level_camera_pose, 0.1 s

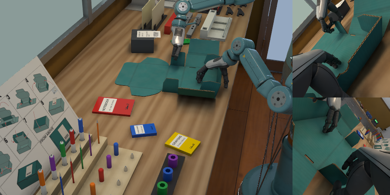R 142 836 1599, -10 99 2, -18 0 -98, 20, tips 17 23 107, 17 71 108, 6 43 74. L 290 861 1427, 1 100 -1, 89 -1 -45, 96, tips 16 8 123, 21 -106 124, 4 -105 125. Base. Camera 879, 0 55 84, 100 -1 0
R536709650490599502482500402020t500500500i500500500m500500500 L572715607501600499589499455096t500500500i500500500m500500500 B500500500

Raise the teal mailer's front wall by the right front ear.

R536705650490599502482500402020 L573719606506600497589493455096t501499500m500496501
